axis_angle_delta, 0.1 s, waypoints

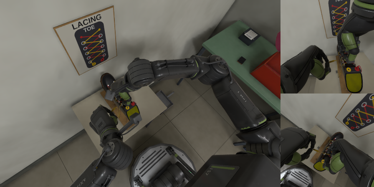R 490 37 258, -34 9 -93, 94 12 -33, 5, tips 17 32 107, 18 62 108, 6 43 74, -10 40 66, -21 39 59. L 484 101 246, 26 -40 -88, -95 -28 -15, 0, tips 18 -39 106, 19 -52 108, 6 -44 68, -10 -41 60, -21 -40 55. Base. Camera 314 154 800, 27 -34 -90, -62 -78 11

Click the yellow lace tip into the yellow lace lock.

right position: 0.0 0.0 0.0; rotation: -0.41 0.73 -0.55 0.9; gripper: 0.6; thumb: 0.0 -0.1 0.0; index: 0.0 0.0 0.0; middle: 0.0 0.0 0.0; ring: 0.0 0.0 -0.1; little: 0.0 -0.1 0.0
left position: 0.0 -2.2 -0.2; rotation: 0.11 0.97 -0.21 0.2; thumb: 0.0 -0.2 -0.1; index: 0.0 0.2 -0.1; middle: 0.0 0.0 -0.1; ring: 0.0 0.0 -0.1; little: 0.1 0.0 -0.1
base: 0.0 0.0 0.0
